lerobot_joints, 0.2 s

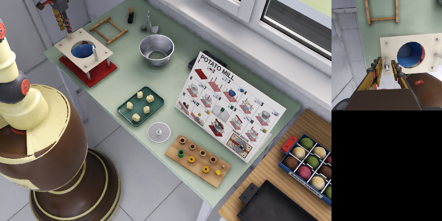R joints -12 11 24 106 -1 41 39, 520 101 190, -2 -1 -100, -44 -90 2, 30. Torso joints 180. Base. Camera -400 -725 1254, 50 17 -85, 33 -94 0
{"j1.pos": -11.8, "j2.pos": 11.0, "j3.pos": 23.7, "j4.pos": 105.6, "j5.pos": -0.6, "j6.pos": 40.5, "j7.pos": 38.7, "grip.pos": 22, "t1.pos": 180.2, "forward.pos": 0.0, "left.pos": 0.0, "turn_left.pos": 0.0}

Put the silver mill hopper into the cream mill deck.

{"j1.pos": -11.6, "j2.pos": 8.2, "j3.pos": 21.1, "j4.pos": 105.1, "j5.pos": -0.6, "j6.pos": 46.6, "j7.pos": 38.3, "grip.pos": 22, "t1.pos": 180.2, "forward.pos": 0.2, "left.pos": 0.2, "turn_left.pos": 0.0}
